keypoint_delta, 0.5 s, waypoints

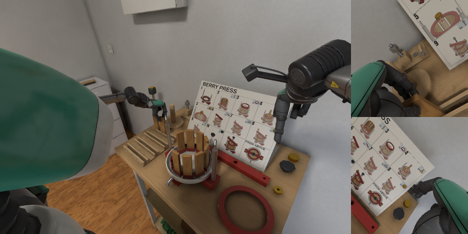R 259 287 359, 0 100 0, 48 0 88, 96, tips 15 -12 123, 23 106 124, 6 106 125, -10 40 66, -21 39 60. L -117 458 706, 8 99 9, -69 12 -71, 9, tips 15 -32 125, 24 -57 126, 7 -56 126, -10 -40 66, -22 -39 59. Base. Camera 580, -5 54 84, 100 10 0

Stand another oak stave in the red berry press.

R499500501502500498500500499t500500500i500500500m500500500r500500500l500500501 L498471488507498506494500493t507452471i496523488m497522485r500500495l501500497 B500500500
